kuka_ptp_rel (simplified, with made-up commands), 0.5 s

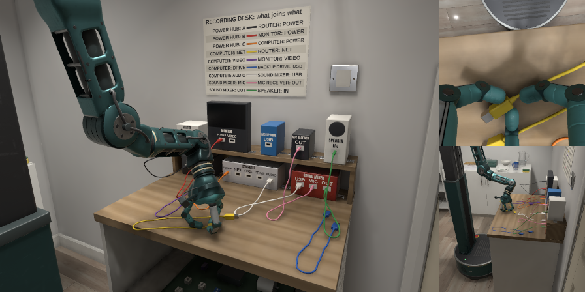R joints 9 5 71 -35 -96 -61, 347 -105 0, 0 0 -100, 58 81 0, 22, tips 0 -18 136, 17 10 136, -17 10 137. Torso joints 829. Base. Camera -258 -480 430, 85 46 -26, 47 -88 -2

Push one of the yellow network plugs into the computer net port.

PTP_REL {A1 0.03, A2 0.06, A3 -0.09, A4 0.00, A5 0.03, A6 -0.01}
GRIP(11.1)
SET_thumb({thumb_x 0.0, thumb_y 4.0, thumb_z -1.4})
SET_index({index_x -5.3, index_y -3.5, index_z -2.1})
SET_middle({middle_x 6.3, middle_y -4.1, middle_z -3.0})
